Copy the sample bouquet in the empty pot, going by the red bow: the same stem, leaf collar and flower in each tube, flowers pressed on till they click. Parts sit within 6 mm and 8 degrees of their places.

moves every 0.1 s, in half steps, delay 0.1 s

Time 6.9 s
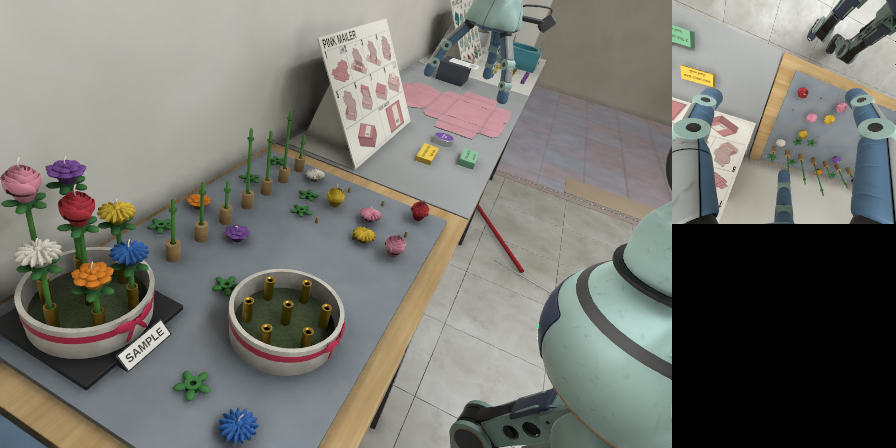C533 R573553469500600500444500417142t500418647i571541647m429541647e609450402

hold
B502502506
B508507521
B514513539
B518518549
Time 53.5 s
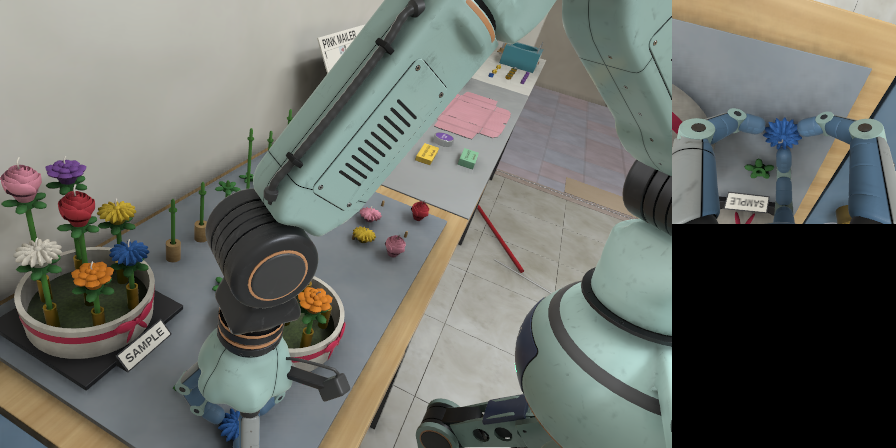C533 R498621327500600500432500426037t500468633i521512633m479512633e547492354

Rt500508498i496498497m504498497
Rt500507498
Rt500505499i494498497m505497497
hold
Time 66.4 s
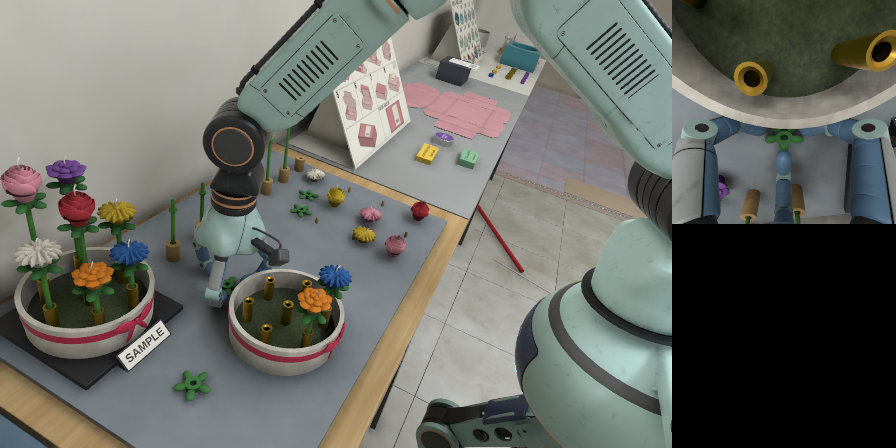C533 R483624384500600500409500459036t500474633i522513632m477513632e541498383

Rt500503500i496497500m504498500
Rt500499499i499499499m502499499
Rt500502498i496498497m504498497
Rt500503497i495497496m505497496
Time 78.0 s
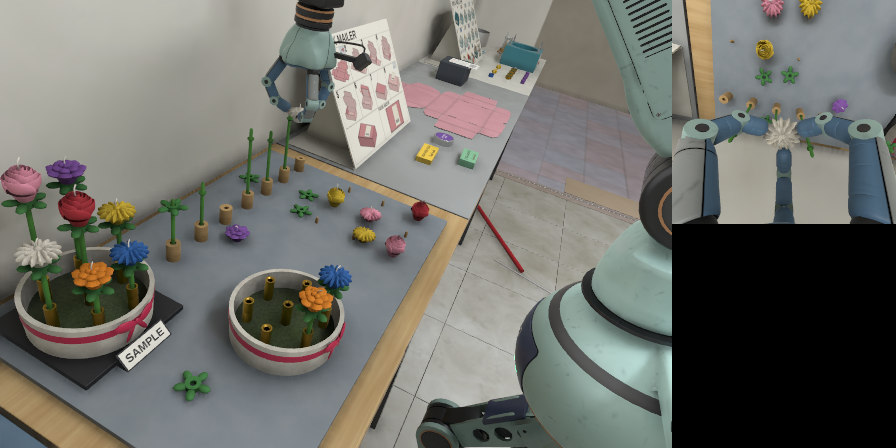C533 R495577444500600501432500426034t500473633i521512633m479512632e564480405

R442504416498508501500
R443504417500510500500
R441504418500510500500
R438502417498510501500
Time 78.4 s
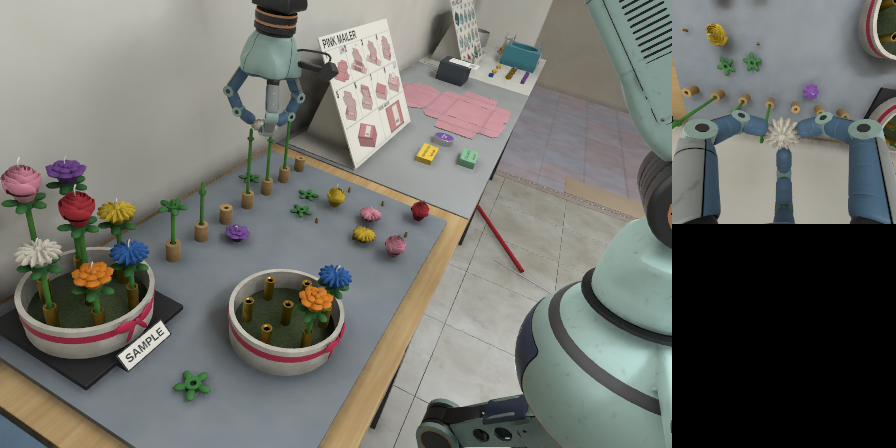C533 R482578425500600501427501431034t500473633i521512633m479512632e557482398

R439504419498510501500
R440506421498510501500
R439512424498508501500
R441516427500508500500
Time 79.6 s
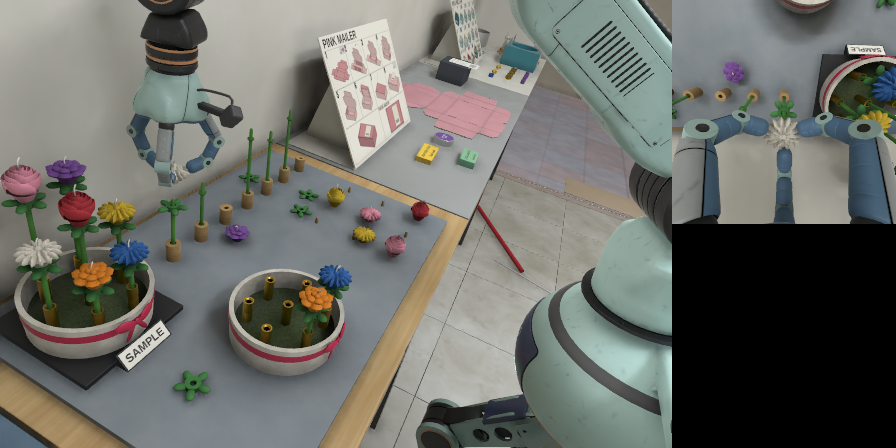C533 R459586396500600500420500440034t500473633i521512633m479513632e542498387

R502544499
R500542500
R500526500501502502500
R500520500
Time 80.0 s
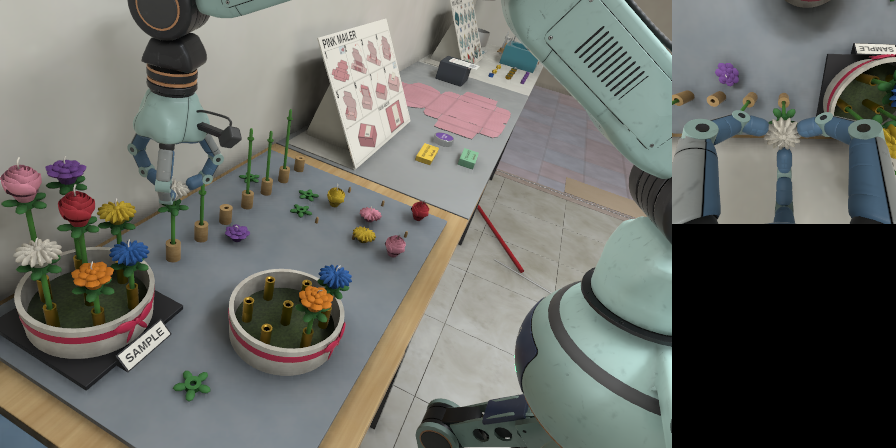C533 R460594396500600500419500441034t500473633i521512633m479513632e540500387

R500518500
R500518500
R502518499
R500518500
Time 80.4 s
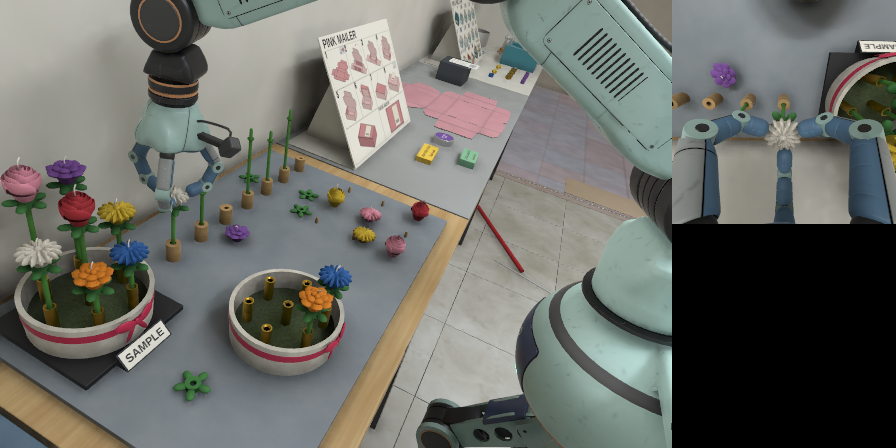C533 R459596396499600500419499441035t500473632i521513632m479513632e540501387

hold
hold
hold
R502496499
R502474499
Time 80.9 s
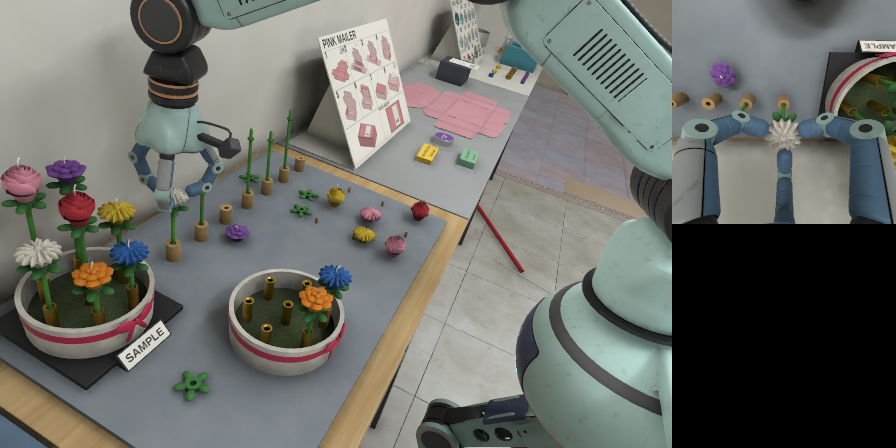C533 R460595396499600500419499441034t500473632i521513632m479513632e540501387

R498452501
R502440499
R512448489
R525460475
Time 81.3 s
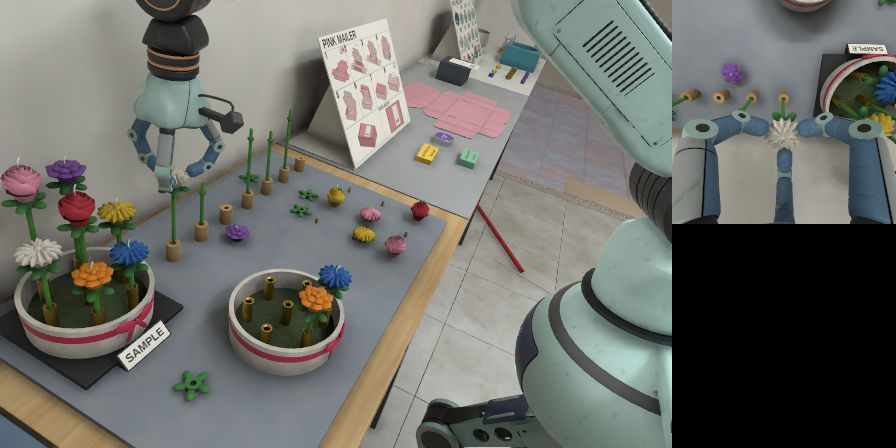C533 R461585395499600500419499441034t500473632i521513633m479513632e543496386

R544466454
R561470436
R571474428i494498497m506498497
R573480428
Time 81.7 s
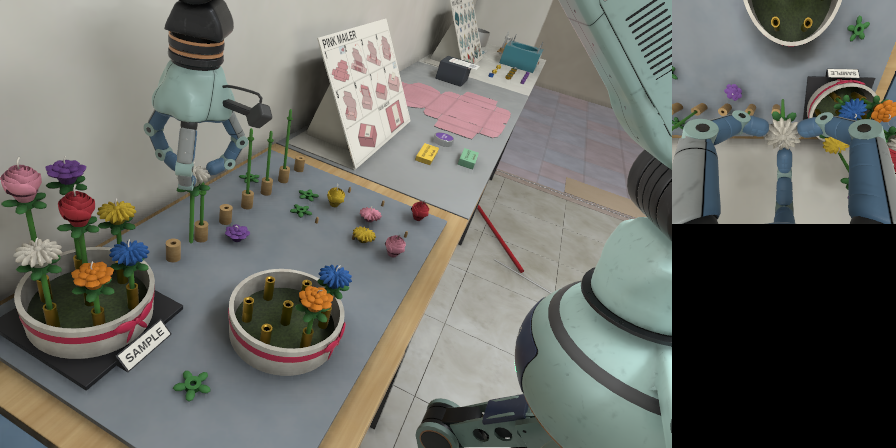C533 R473578382499600500419499441034t500473632i521513633m479513632e553482381

R573484428
R572486426
R573490425499502498500
R573494428
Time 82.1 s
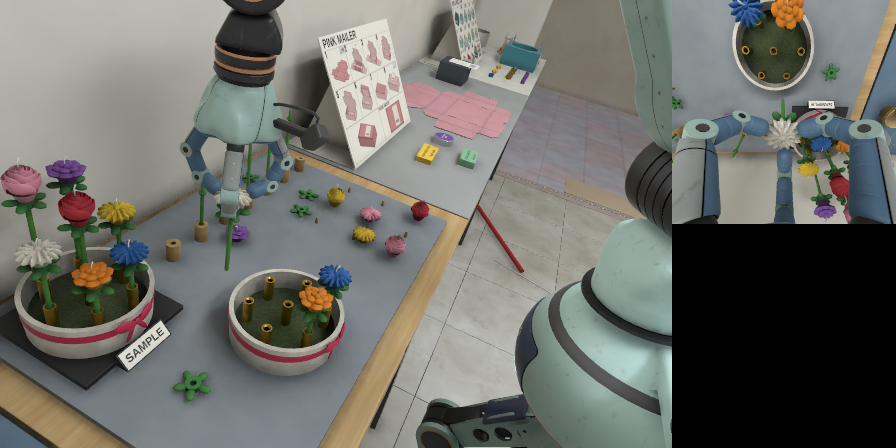C533 R489575366499600501419499441034t500473632i521513633m479513632e565472376

R562502438
R550512449
R532520467
R517520484
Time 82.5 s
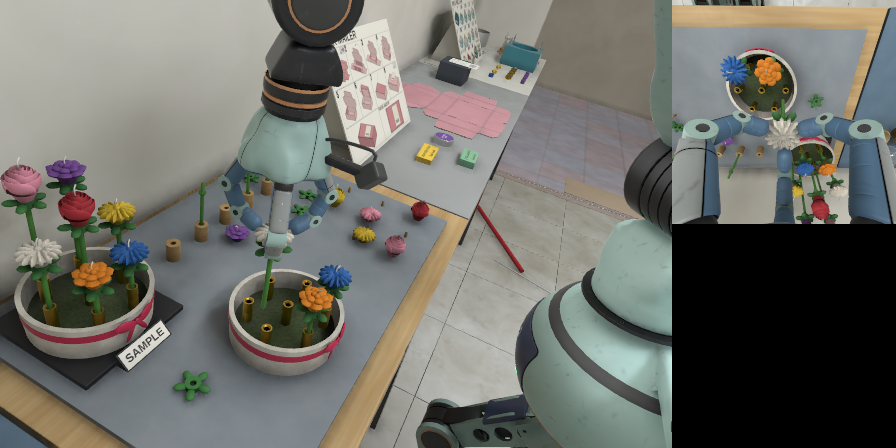C533 R500578355499600501419499442034t500473632i521513633m479513632e571468373

R506514494
R501504497499500498500
R500500500
hold
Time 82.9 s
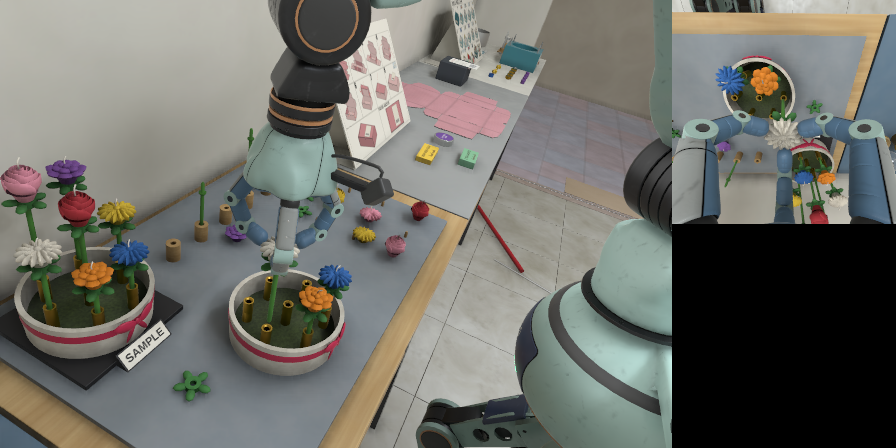C533 R501579354500600500419500442034t500473632i521513633m479513632e571468372

hold
R500506500
R498510501
R498510501499500503500
R500510500
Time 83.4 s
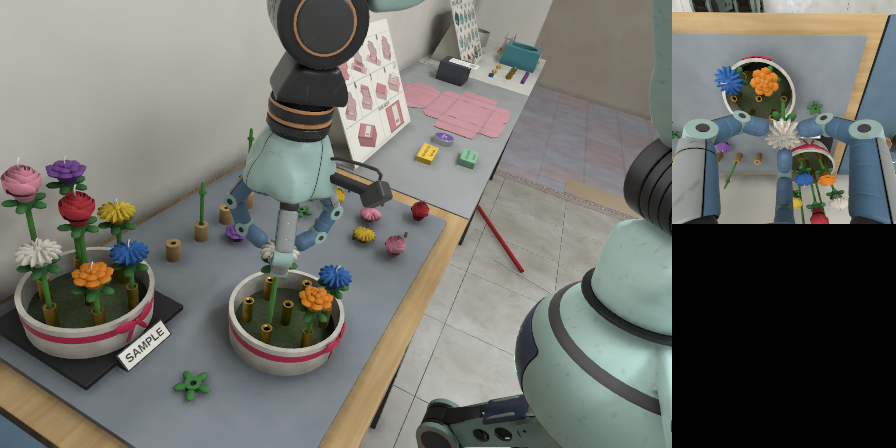C533 R501581354500600500419500442034t500473632i521513633m479513632e570469372

R500512500
R500512500
R500510500
R500510500
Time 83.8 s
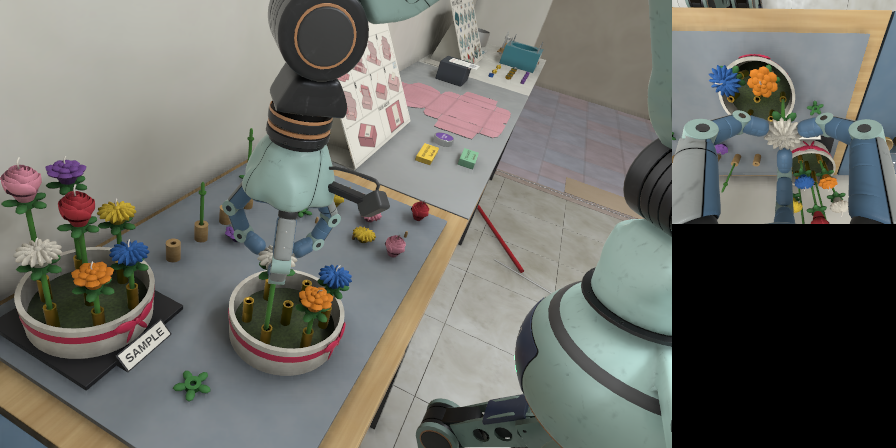C533 R501583354499600500419499442034t500473632i521513633m479513632e569470372

R500512500
R499512498
R497510499
R497510499
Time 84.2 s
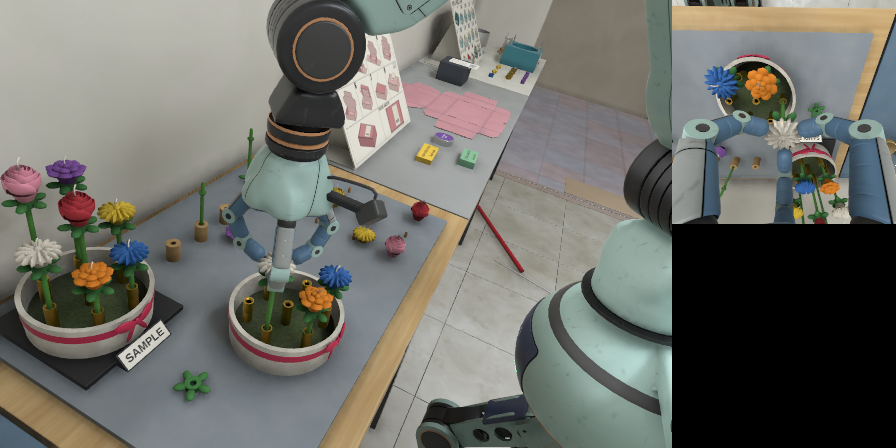C533 R501586354499600500419499442034t500473632i521513633m479513632e568471372

R499512498
R500512500
R500512500
R500510500
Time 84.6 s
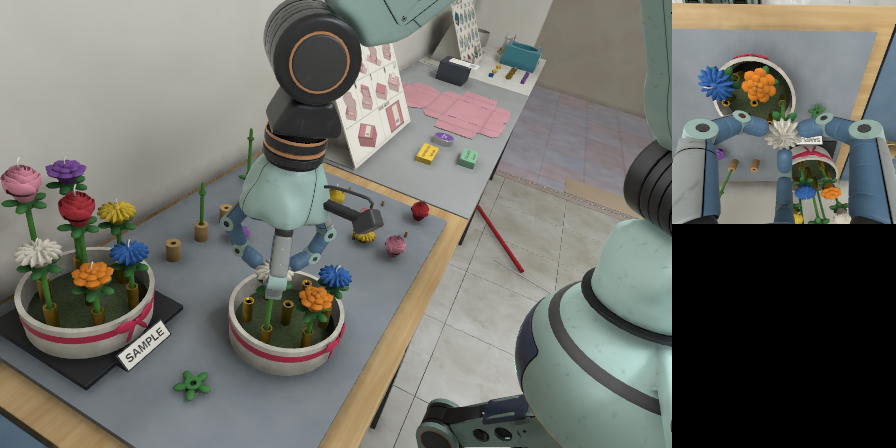C533 R501588354499600500419499442034t500474632i521513633m479513633e566471372

R500510500
R500512500t500502499
R500510500t500501499i496499498m504499498
Rt500501500i499500500m501500500
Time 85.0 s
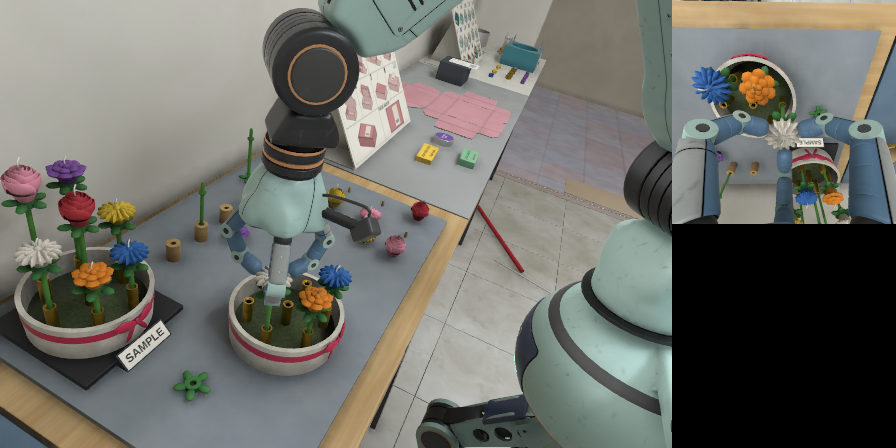C533 R501591354499600500419499442034t500473632i521513633m479513633e565472371

Rt500498500i502501500m498501500
Rt500496500i504502500m496502500
Rt500493502i508504501m492504501
hold
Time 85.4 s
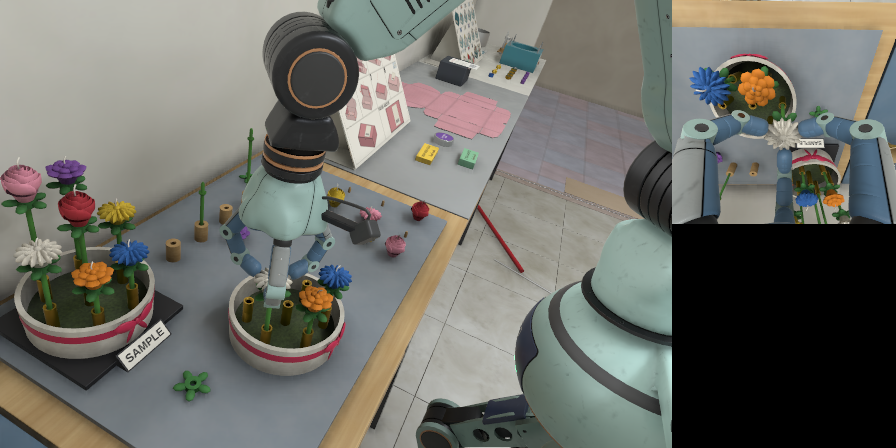C533 R501591354499600500419499442039t500471632i523514633m477514633e565472371

Rt500497501m496502501
hold
hold
hold
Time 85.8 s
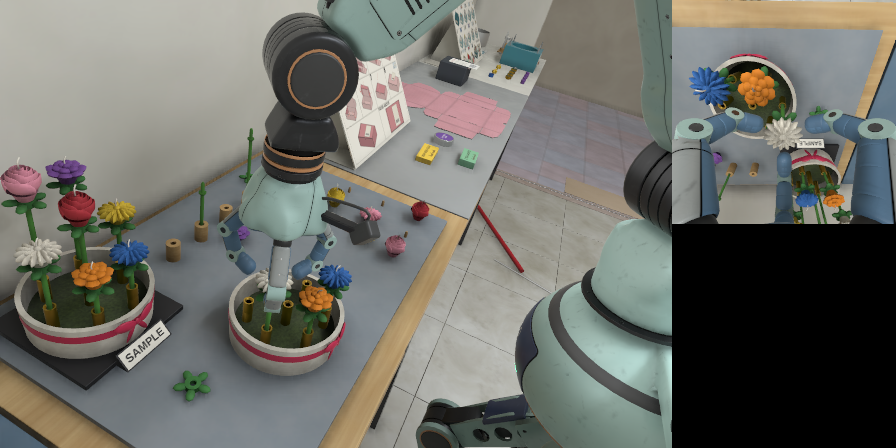C533 R501591354499600500419499442050t500467634i528517633m472517634e565472371

hold
hold
hold
R498484496500502500500i500499500
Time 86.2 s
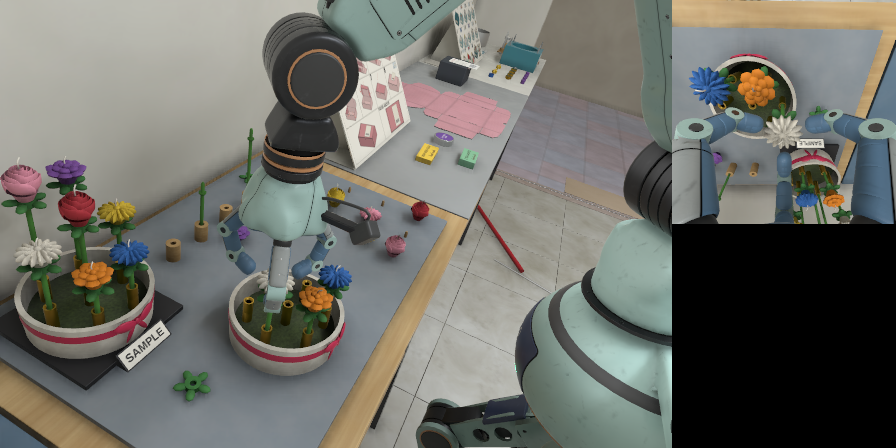C533 R501591354499600500419499442050t500467633i529517633m472517634e565472371

R497468490500506500500
R495468478500514500500
R488478465499522498500t500501500i499500500
R479492457499528498500t500503499i496498498m504498498
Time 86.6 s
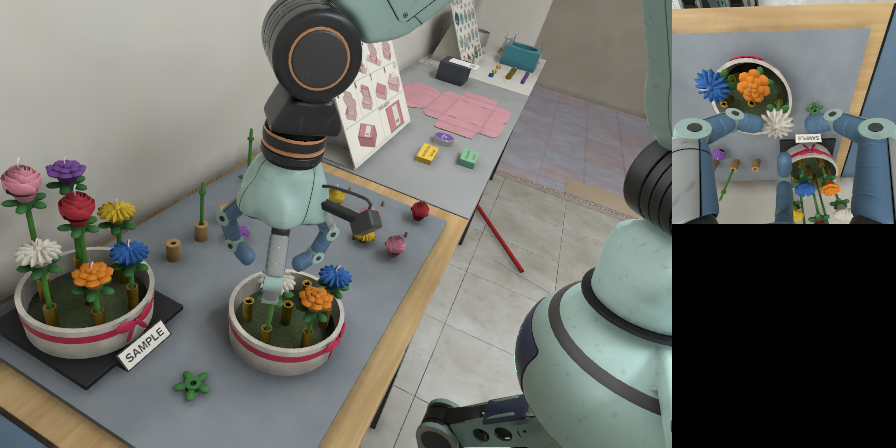C533 R500585350499600500414499448050t500467634i529516633m472517634e567471370

R471506459500532500500t500501499i499500499m501499499
R463516465500532500500t500503499i496498498m504497498
R457526471499532498500t500499500i501500500m499500500
R453542480500530500500
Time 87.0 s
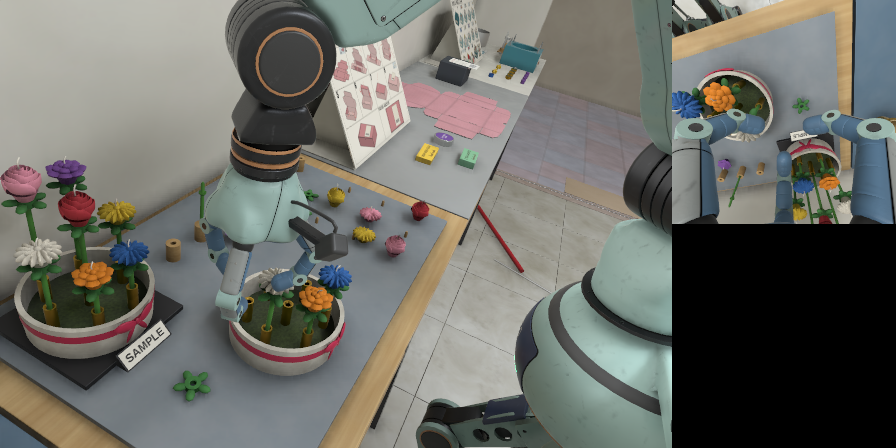C533 R493587342500600500405500470044t500469633i526515632m474515632e559477365

R453558489500530500500t500499500
R461574496500524500500
R475582500500516500500
R487576500499508503500
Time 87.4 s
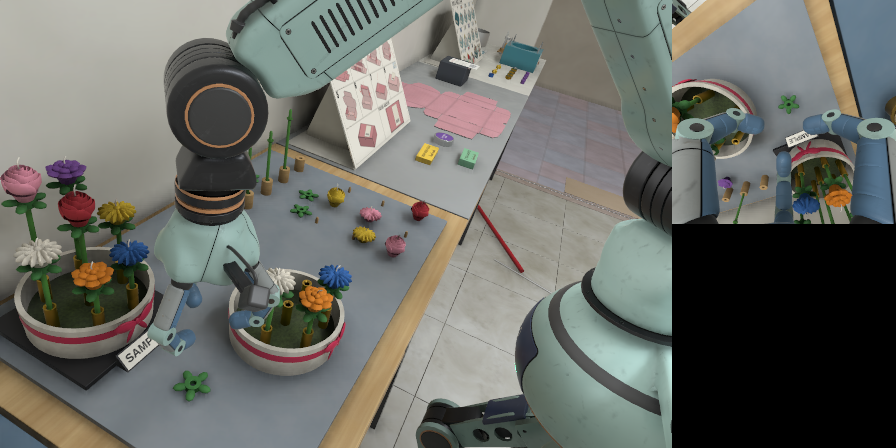C533 R484601340501600500401501490047t500468633i527515632m473516632e548489362

R494566501499504503500
R498546501
R501528502
R503514501
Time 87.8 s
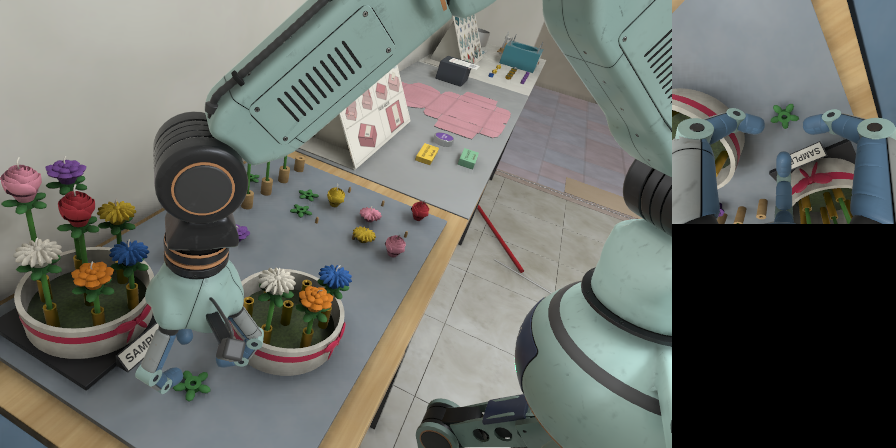C533 R482613340500600500400500493047t500468633i527515632m473516632e544494361

R500504500
hold
hold
R500522500
R498540501
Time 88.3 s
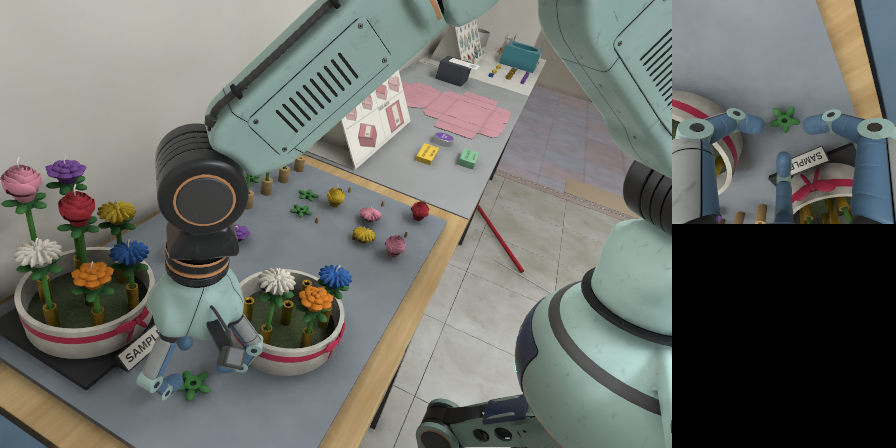C533 R482615340500600500400500492047t500468633i527515632m473516632e543496361

R497538499
R499524498
R502516499
R500512500t500504500i496498500m504498500
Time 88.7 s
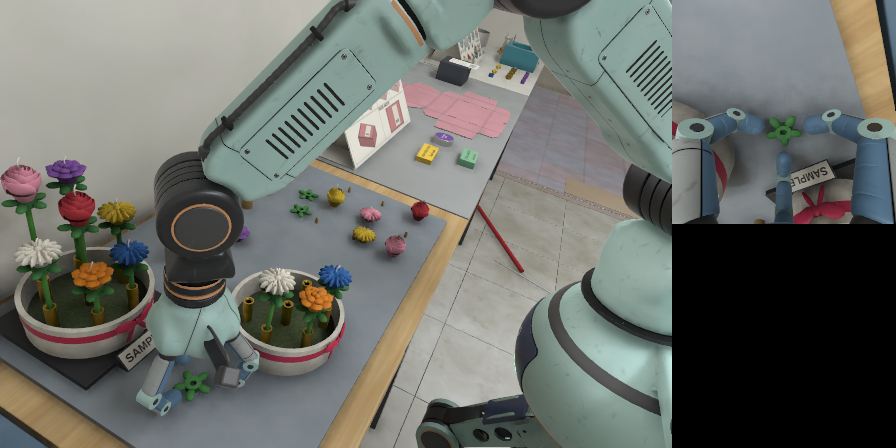C533 R482622340500600500400500492047t500468633i527515632m473516632e540500360

R498510501
R500506500m504498500
Rt500506500i496498500m504498500
Ri496498500m504498500
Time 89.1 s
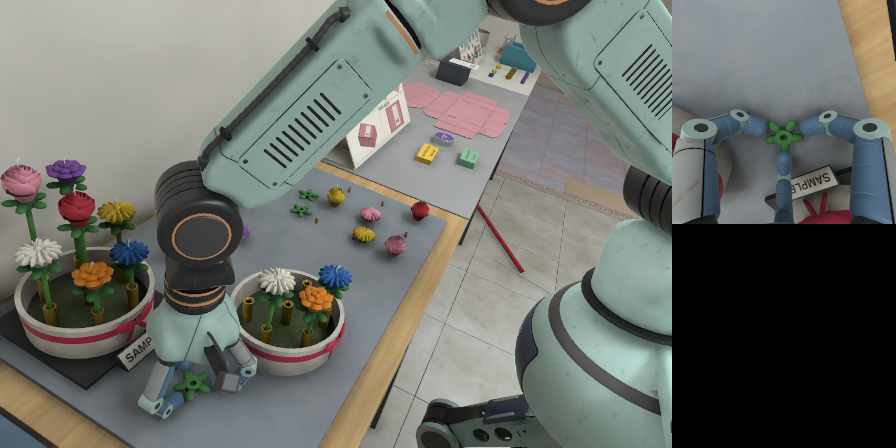C533 R482624340500600500400500492039t500472632i524513632m476514632e540500360

Rm504497500
R500502500t500503500i496498500m504497500
Rt500499500i499500500m501499500
Rt500500498i497498498m502499498
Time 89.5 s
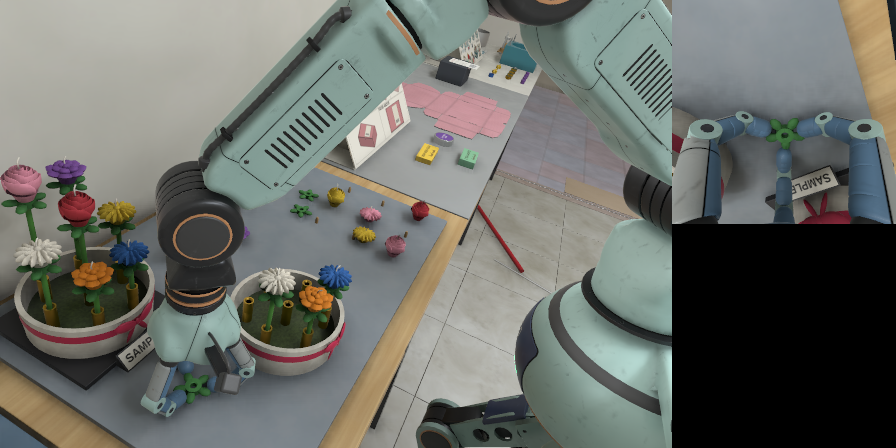C533 R482624340500600500400500492030t500477633i520512632m480512632e540500360

Rt500502498i495497497m505497497
Rt500503498i494496496m506497496
Rt500505499i493496497m507497497
hold
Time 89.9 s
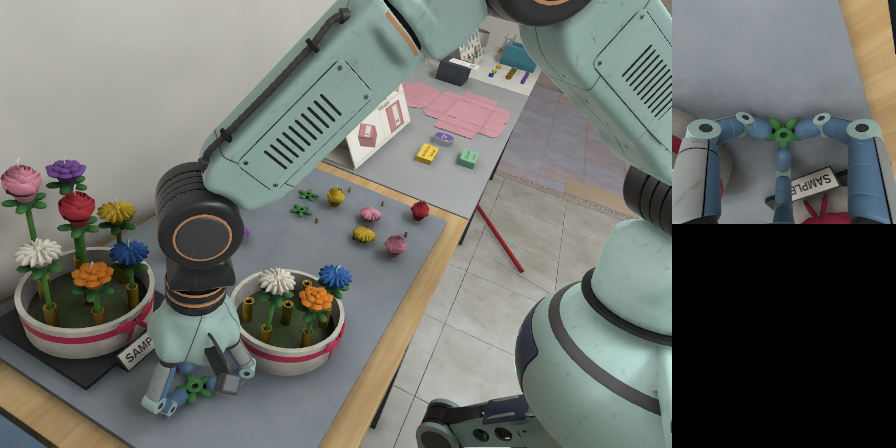C533 R482624340500600500400500492028t500477631i519510631m481510631e540500360

R500498500t500503499i495498498m505499499
R500480500t500502499m503499499
R500458500
R500430500
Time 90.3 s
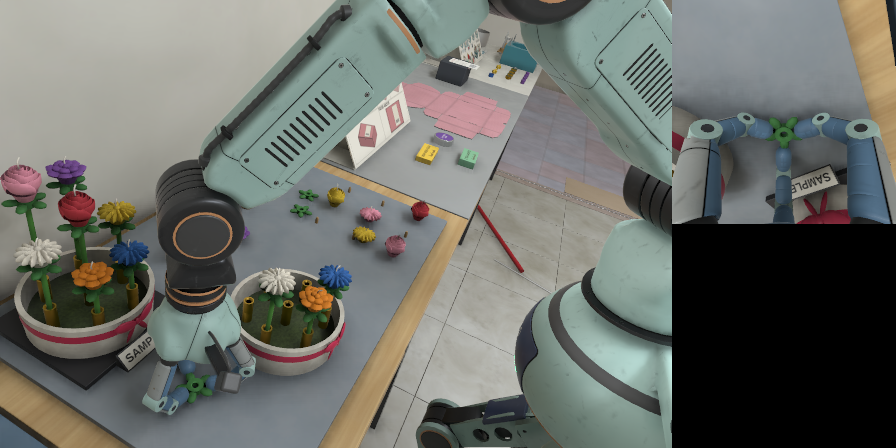C533 R482621340500600500400500492027t500478632i519510632m481510631e542498361

R498414501
R494414506
R485424515m505499498
R473436535i495499498m504499499
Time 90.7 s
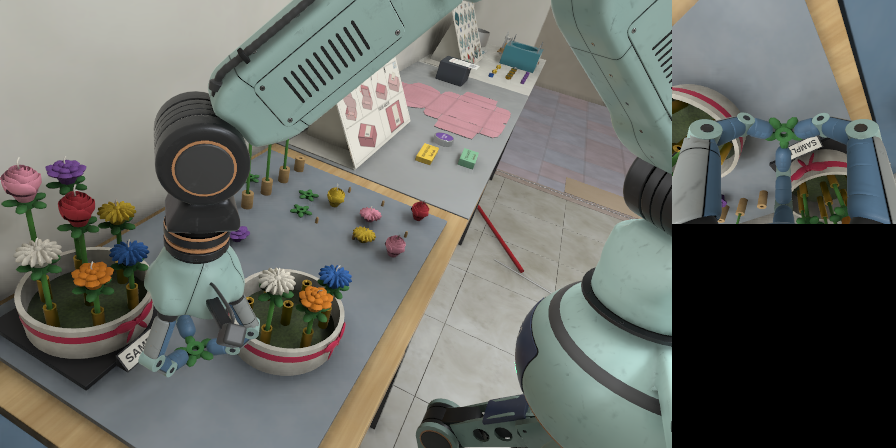C533 R481603341500600500400499492027t500478632i519510632m481510631e548489363

R465448557
R464460578
R467468592m504499498
R473472598
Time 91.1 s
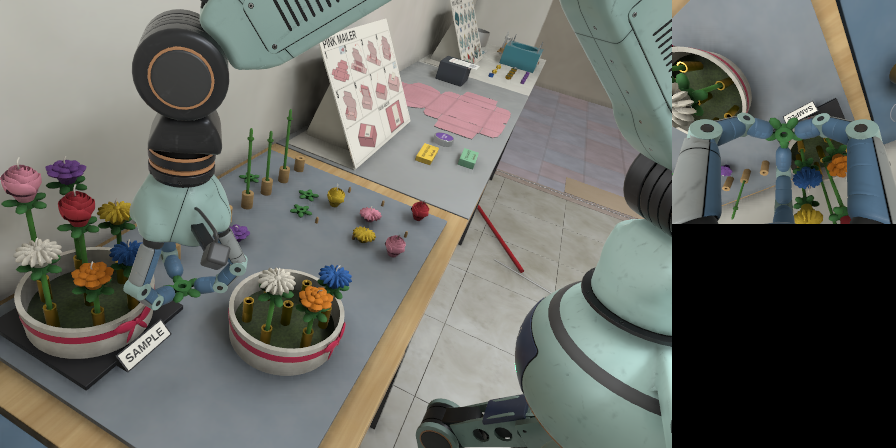C533 R474592354500600500400500493027t500478632i519511632m481510632e548488371

R478474600
R483474600
R485474601
R488476601
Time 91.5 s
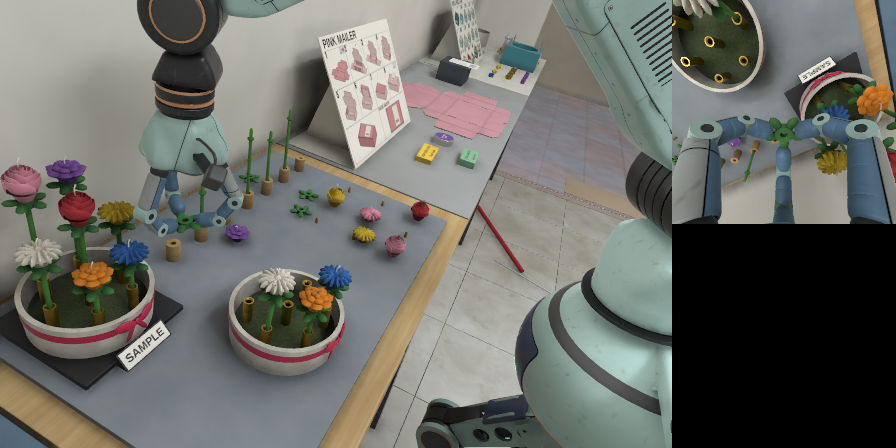C533 R470586377500600499400500492027t500478632i519511632m481510632e548488380

R490480600
R490486600
R493492597
R494506582
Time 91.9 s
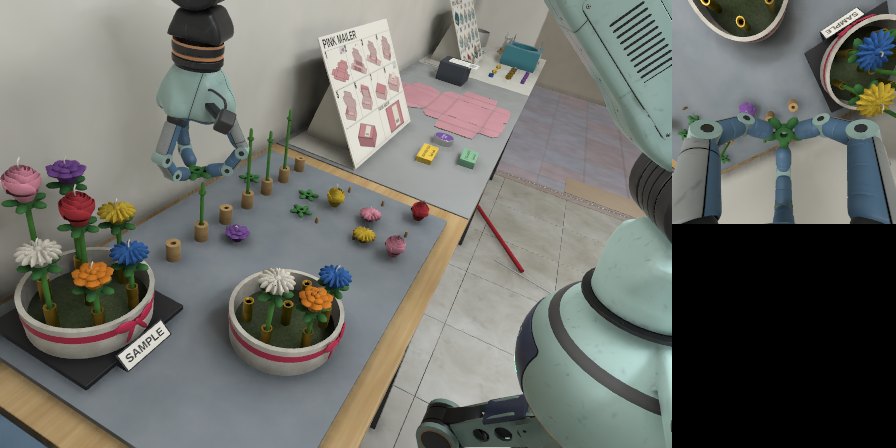C533 R467582399500600499400500493027t500478632i519511632m481510632e548490389

R495520564503498501500
R497526538
R499524516500500500500
R500516504
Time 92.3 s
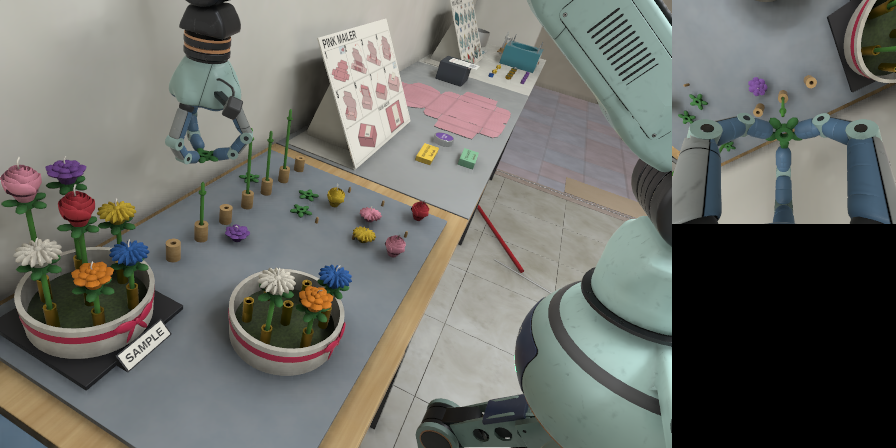C533 R466586411500600500400500492027t500478632i519511632m481510632e546494394

hold
hold
hold
R498512501
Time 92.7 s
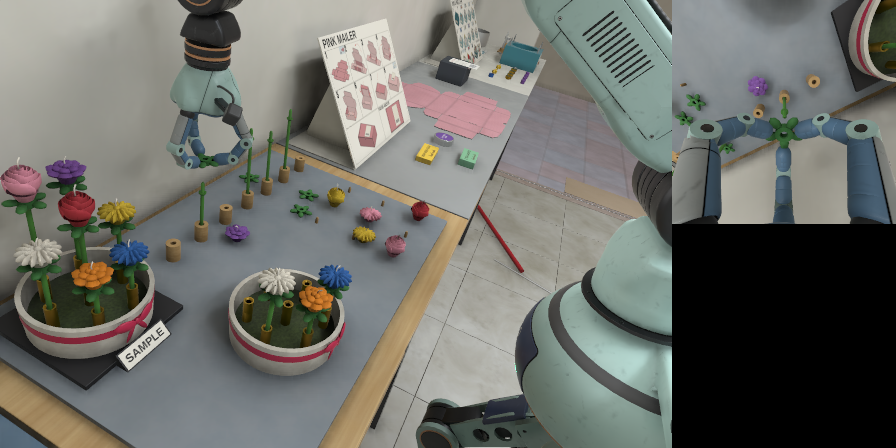C533 R466588411500600500400500492027t500478632i519511632m481510632e545494394

R498526501
R498532501
R498532501
R498530501
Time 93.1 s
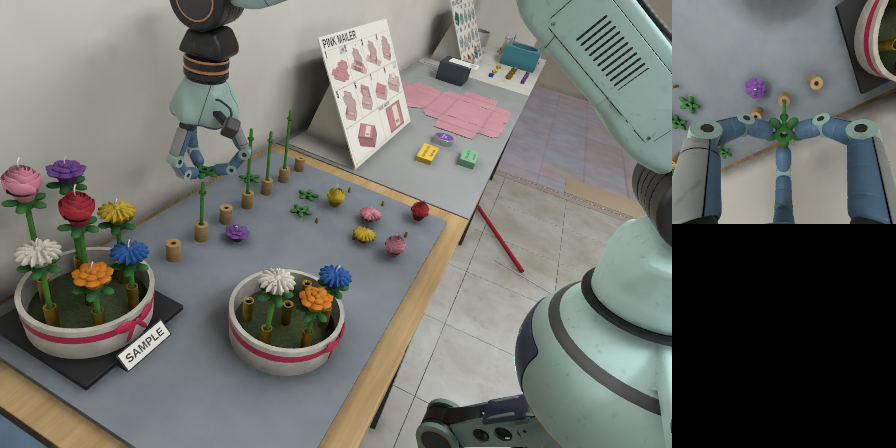C533 R466594411500600500400500492027t500478632i519511632m481510632e543497394

R500530500
R500526500
R500522500t500501499i497498498m504500498
R500512500t500501500i499499500m501500500
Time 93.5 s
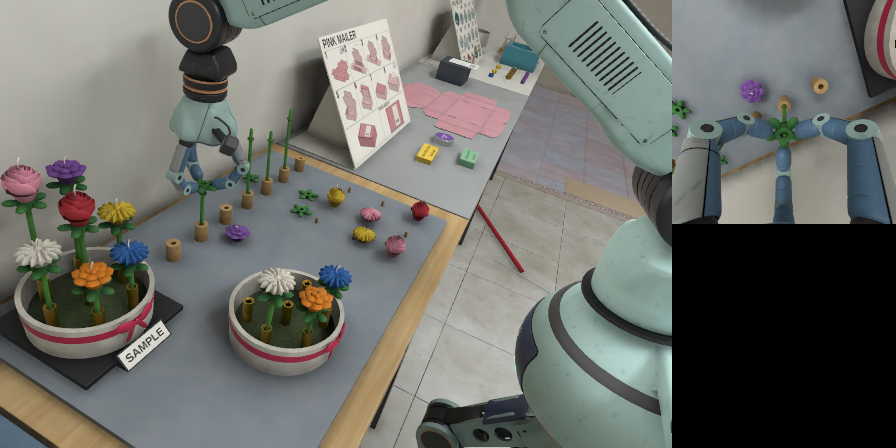C533 R466600411500600500400500492027t500478632i519511632m481510632e542500395

Rt500499500i501501500m499500500
R500500500t500497500i502502500m497501500
Rt500494501i504503500m495503500
Rt500490502i510506502m491506502
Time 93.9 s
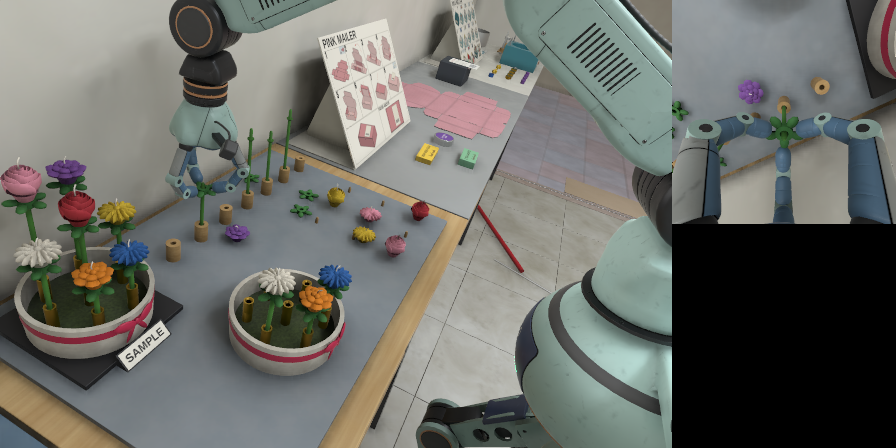C533 R466600411500600500400500492033t500475632i521512632m479511632e542500395

Ri508505502
hold
Ri502501500
hold
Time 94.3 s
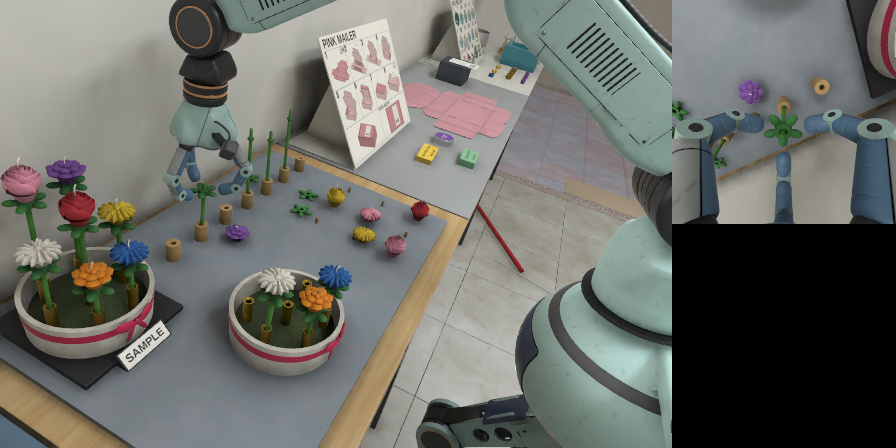C533 R466600411500600500400500492050t500467634i529517634m471516634e542500395

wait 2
R505482502
R514466504
R532464508
R551474511t500499501i501501502m499501502
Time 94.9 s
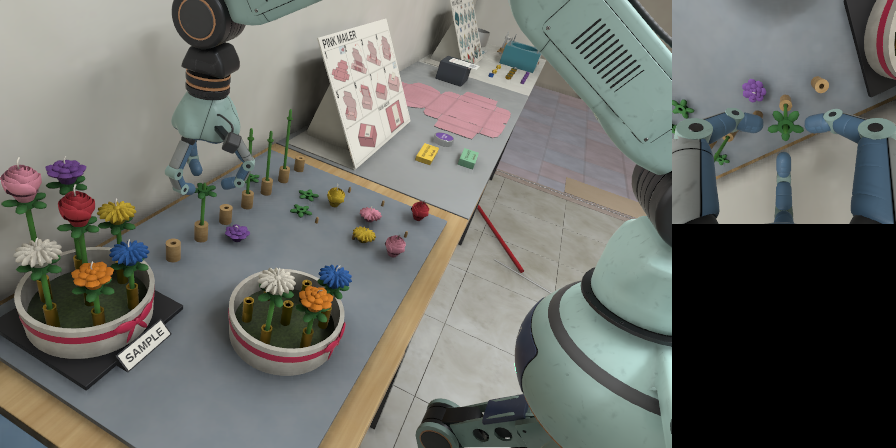C533 R468596412500600500400500492050t500467634i529517634m471516634e545495395

R575490517
R591506522
R599516524
R602520525t500500501
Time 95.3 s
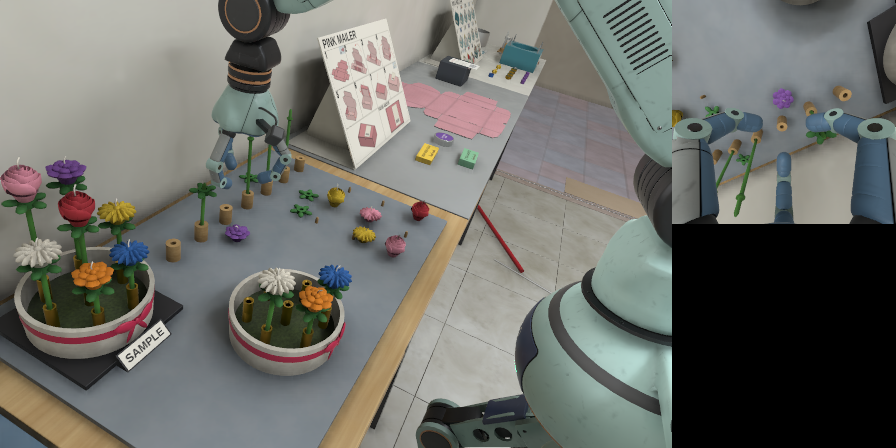C533 R485595416500600500400499492053t500466635i530518635m470517636e556483396

R602520525
R601522523
R601522523
R601524524502498499500
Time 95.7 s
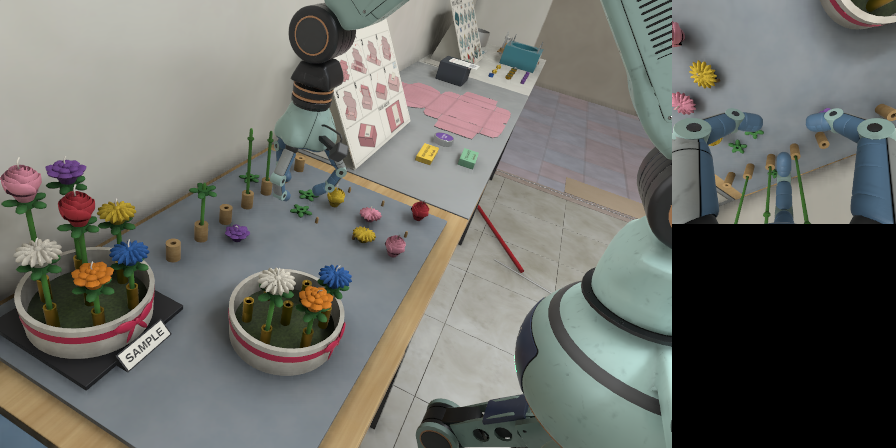C533 R508600422499600500400499492053t500466636i530518635m470517636e566476398

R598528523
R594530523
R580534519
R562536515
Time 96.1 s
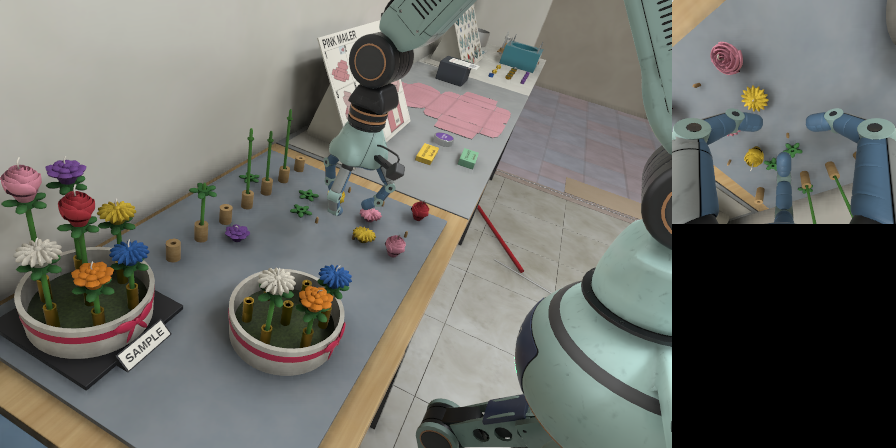C533 R529606427499600500400499491053t500466636i530518635m470517636e572473401

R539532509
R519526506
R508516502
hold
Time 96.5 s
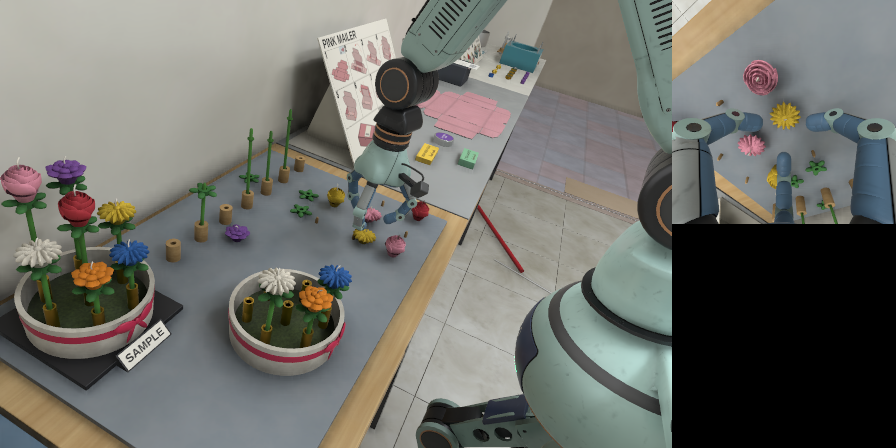C533 R536613429500600500400500491053t500466636i530518635m470517636e571475404

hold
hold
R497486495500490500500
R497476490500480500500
